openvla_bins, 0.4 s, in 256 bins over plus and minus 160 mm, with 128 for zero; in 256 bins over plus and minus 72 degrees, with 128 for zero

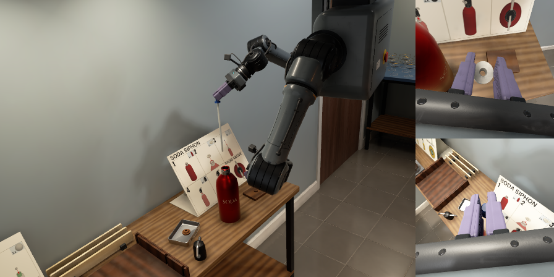R 38 -170 1425, -74 65 16, -16 -41 90, 11. L 183 149 1515, -28 29 92, 89 -28 36, 30. Base. Camera 1768, -11 -90 -43

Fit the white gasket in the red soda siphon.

128 128 128 128 128 128 0 96 105 70 127 120 125 78 128 128 128
